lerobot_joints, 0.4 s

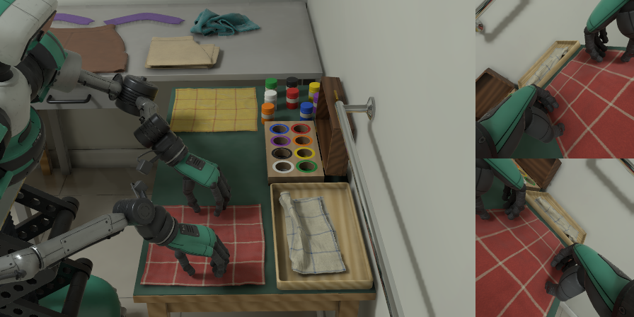R joints 99 79 -94 126 -127 49 -134, 526 -236 22, 8 2 -100, 96 26 8, 33, tips 15 24 124, 21 71 125, 4 71 126, -13 72 122, -27 74 109. L joints 72 21 -68 111 25 -86 59, 528 -55 23, 8 -3 -100, -96 26 -9, 33, tips 15 -23 124, 21 -71 126, 4 -71 125, -13 -72 122, -28 -73 109. Torso joints 132. Base. Camera 614 -1098 898, -1 82 -58, 100 0 -2
{"right_j1.pos": 98.7, "right_j2.pos": 78.6, "right_j3.pos": -94.1, "right_j4.pos": 125.9, "right_j5.pos": -127.0, "right_j6.pos": 48.8, "right_j7.pos": -134.2, "right_grip.pos": 34, "right_thumb_x.pos": 14.6, "right_thumb_y.pos": 23.5, "right_thumb_z.pos": 124.2, "right_index_x.pos": 21.0, "right_index_y.pos": 70.9, "right_index_z.pos": 125.2, "right_middle_x.pos": 4.0, "right_middle_y.pos": 71.2, "right_middle_z.pos": 125.7, "right_ring_x.pos": -13.0, "right_ring_y.pos": 71.6, "right_ring_z.pos": 121.9, "right_little_x.pos": -27.5, "right_little_y.pos": 73.6, "right_little_z.pos": 109.4, "left_j1.pos": 71.6, "left_j2.pos": 20.7, "left_j3.pos": -68.0, "left_j4.pos": 110.5, "left_j5.pos": 24.6, "left_j6.pos": -86.4, "left_j7.pos": 58.9, "left_grip.pos": 34, "left_thumb_x.pos": 14.9, "left_thumb_y.pos": -23.2, "left_thumb_z.pos": 124.1, "left_index_x.pos": 20.7, "left_index_y.pos": -71.0, "left_index_z.pos": 125.6, "left_middle_x.pos": 4.0, "left_middle_y.pos": -70.7, "left_middle_z.pos": 125.1, "left_ring_x.pos": -12.7, "left_ring_y.pos": -71.6, "left_ring_z.pos": 121.8, "left_little_x.pos": -27.8, "left_little_y.pos": -73.3, "left_little_z.pos": 109.3, "t1.pos": 131.5, "forward.pos": 0.0, "left.pos": 0.0, "turn_left.pos": 0.0}

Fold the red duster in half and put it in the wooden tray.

{"right_j1.pos": 97.9, "right_j2.pos": 78.4, "right_j3.pos": -94.5, "right_j4.pos": 125.6, "right_j5.pos": -128.1, "right_j6.pos": 48.1, "right_j7.pos": -133.7, "right_grip.pos": 35, "right_thumb_x.pos": 14.7, "right_thumb_y.pos": 23.1, "right_thumb_z.pos": 124.3, "right_index_x.pos": 20.9, "right_index_y.pos": 71.1, "right_index_z.pos": 125.2, "right_middle_x.pos": 4.0, "right_middle_y.pos": 70.6, "right_middle_z.pos": 126.0, "right_ring_x.pos": -13.0, "right_ring_y.pos": 71.5, "right_ring_z.pos": 121.9, "right_little_x.pos": -27.3, "right_little_y.pos": 73.4, "right_little_z.pos": 109.4, "left_j1.pos": 71.1, "left_j2.pos": 20.8, "left_j3.pos": -68.5, "left_j4.pos": 110.1, "left_j5.pos": 23.9, "left_j6.pos": -85.6, "left_j7.pos": 59.0, "left_grip.pos": 35, "left_thumb_x.pos": 14.8, "left_thumb_y.pos": -21.7, "left_thumb_z.pos": 125.0, "left_index_x.pos": 20.7, "left_index_y.pos": -71.2, "left_index_z.pos": 125.2, "left_middle_x.pos": 4.0, "left_middle_y.pos": -71.7, "left_middle_z.pos": 125.1, "left_ring_x.pos": -12.7, "left_ring_y.pos": -72.2, "left_ring_z.pos": 121.8, "left_little_x.pos": -27.8, "left_little_y.pos": -74.3, "left_little_z.pos": 109.3, "t1.pos": 131.4, "forward.pos": 0.1, "left.pos": 0.0, "turn_left.pos": 0.0}
